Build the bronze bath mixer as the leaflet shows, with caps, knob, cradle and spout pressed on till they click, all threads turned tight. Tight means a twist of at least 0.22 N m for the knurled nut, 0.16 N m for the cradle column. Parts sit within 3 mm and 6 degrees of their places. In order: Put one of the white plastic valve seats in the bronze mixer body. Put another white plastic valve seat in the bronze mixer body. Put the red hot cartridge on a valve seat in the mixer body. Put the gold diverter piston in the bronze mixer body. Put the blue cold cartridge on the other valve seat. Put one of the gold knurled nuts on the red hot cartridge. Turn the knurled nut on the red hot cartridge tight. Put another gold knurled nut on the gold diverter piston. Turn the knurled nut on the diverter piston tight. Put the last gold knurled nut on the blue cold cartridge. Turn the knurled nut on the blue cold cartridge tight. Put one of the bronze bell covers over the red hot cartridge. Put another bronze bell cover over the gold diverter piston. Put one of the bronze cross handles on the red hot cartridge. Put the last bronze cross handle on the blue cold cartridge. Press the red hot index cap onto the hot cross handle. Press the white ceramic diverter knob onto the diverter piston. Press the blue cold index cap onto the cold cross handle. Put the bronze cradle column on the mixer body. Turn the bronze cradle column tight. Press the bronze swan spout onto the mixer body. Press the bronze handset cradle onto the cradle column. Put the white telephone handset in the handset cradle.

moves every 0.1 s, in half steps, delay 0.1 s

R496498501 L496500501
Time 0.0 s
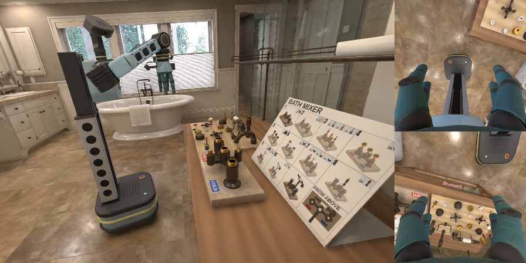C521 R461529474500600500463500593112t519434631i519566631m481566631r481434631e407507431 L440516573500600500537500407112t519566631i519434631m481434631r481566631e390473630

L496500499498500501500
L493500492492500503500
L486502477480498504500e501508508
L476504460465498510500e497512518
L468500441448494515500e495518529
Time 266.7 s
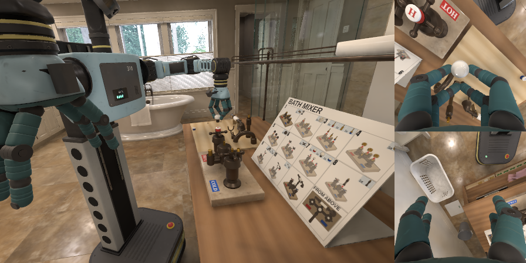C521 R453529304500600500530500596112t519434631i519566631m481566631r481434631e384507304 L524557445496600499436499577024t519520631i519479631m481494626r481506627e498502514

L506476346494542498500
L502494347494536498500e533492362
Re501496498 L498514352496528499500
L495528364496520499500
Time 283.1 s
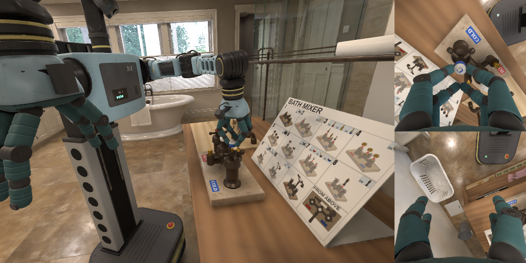C521 R453529304500600500530500596112t519434631i519566631m481566631r481434631e384506304 L526558378507599508421500562016t518516631i519483631m481493628r481507628e494502445

hold
hold
L499504504
L498510506
L498516506
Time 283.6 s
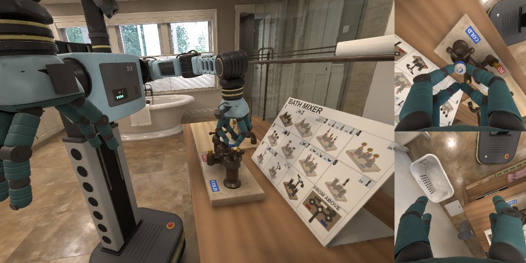C521 R453529304500600500530500596112t519434631i519566631m481566631r481434631e384506304 L526558378507599508421500562016t518516631i519483631m481493628r481507628e494502445

L499518504
L499518504
L497516503
L497510503
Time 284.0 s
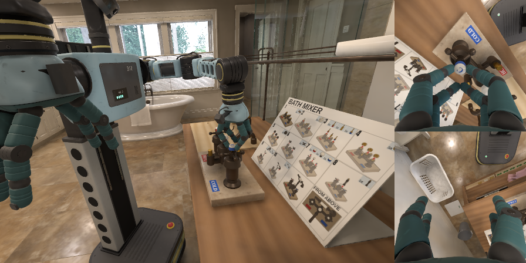C521 R453529304500600500530500596112t519434631i519566631m481566631r481434631e384506304 L526561378507599508421500562016t518516631i519483631m481493628r481507628e494504445

hold
Lt500493498i500513495
hold
hold
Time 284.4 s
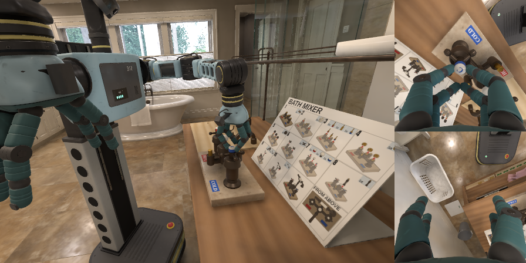C521 R453529304500600500530500596112t519434631i519566631m481566631r481434631e384506304 L526562378507599508421500562016t518516631i519483631m481493628r481507628e494504445

L499504504t500486494i500523489m500513493r500488493
L499510504t500476488i500536478m500525483r500475483
L499516504t500471484i500542470m500531476r500469476
L498518501
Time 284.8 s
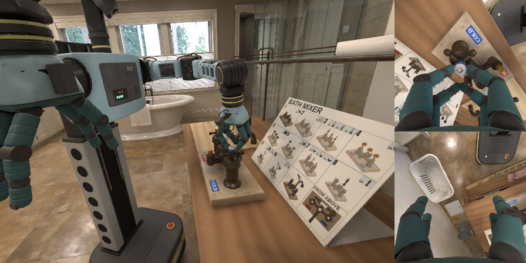C521 R453529304500600500530500596112t519434631i519566631m481566631r481434631e384506304 L526563378507599508421501562013t518514630i519485630m481495627r481505627e494504445

L498516501i500542470
hold
Lt501474486
hold
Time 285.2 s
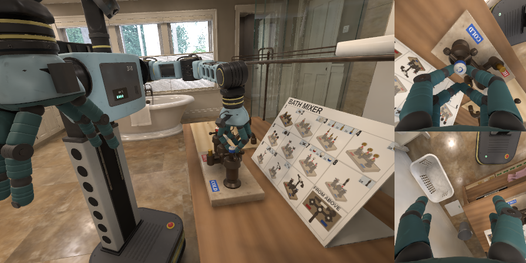C521 R453529304500600500529500596112t519434631i519566631m481566631r481434631e384506304 L527564379507599508421501561011t518513629i519486629m481495627r481505627e494505445

hold
L494504498
L494500498
L492496498
L492492498
L492492498
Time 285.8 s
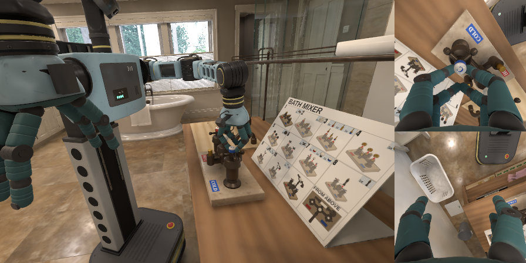C521 R453529304500600500530500596112t519434631i519566631m481566631r481434631e384506304 L527563379507599508421500562011t518513629i519486630m481495627r481505627e494505446

L492492498500502500500
hold
L492494498
hold
Lt500479490i500532480m500523484r500476484
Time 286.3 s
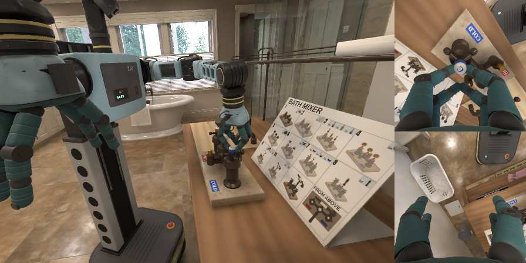C521 R453529304500600500530500596112t519434631i519566631m481566631r481434631e384507304 L527563379507599509422500562012t518514630i519486630m481495627r481505627e494505445

Lt500493497i500512495m500509495r500491495
Lt500501500i500499500m500499500r500501500
Lt500503500i500497500m500497500r500503500
Lt500505500i500496500m500495500r500505500
Lt500508500i500493500m500488502r500512502
Lt500508501i500492500m500487503r500513503
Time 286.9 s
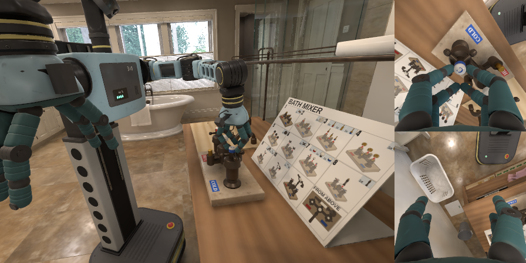C521 R453529304500600500530500596112t519434631i519566631m481566631r481434631e384506304 L526563378507599508422500562021t518518630i519481630m481491627r481509627e494504445

Lt500504501i500495500m500488503r500512503
L499496504i500499501m500492502
L499484504r500505501
L500470506
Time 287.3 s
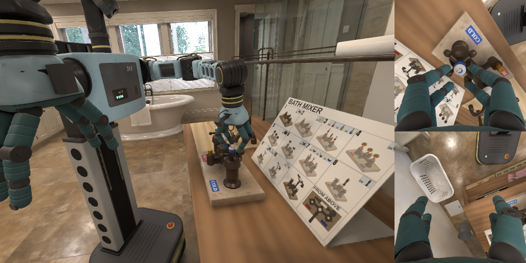C521 R453529304500600500530500596112t519434631i519566631m481566631r481434631e384506304 L526563378507599508422500562032t518524631i519476631m481479630r481521630e494504445

L516468527
L533478554500498500500m500498500e525482538
L553494587504492499500
L566508611508486500500t500501500i500499499r500501500
